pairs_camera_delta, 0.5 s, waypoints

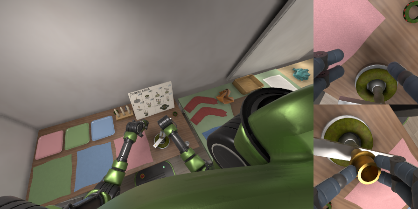R 49 237 902, -11 75 66, -31 60 -74, 22, tips 0 -19 145, 12 19 146, -12 21 146. L -105 214 933, 0 53 85, 54 -71 45, 55, tips 0 37 145, 12 -36 146, -12 -35 146. Base. Head -20 58. Camera 1073, 0 -53 -85

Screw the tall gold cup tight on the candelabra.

R: position x=+2 y=+1 z=-1 rotation rx=-0.4 ry=+15.7 rz=+24.9 grip=-15 thumb thumb_x=+0 thumb_y=+22 thumb_z=-9 index index_x=+0 index_y=-17 index_z=-6 middle middle_x=+0 middle_y=-17 middle_z=-6 | L: position x=+0 y=+0 z=+0 grip=+1 thumb thumb_x=+0 thumb_y=+0 thumb_z=+0 index index_x=+0 index_y=+0 index_z=+0 middle middle_x=+0 middle_y=+0 middle_z=+0 | base forward=+0 left=+0 turn_left=+0.0 | head pan=-0.1 tilt=+0.0
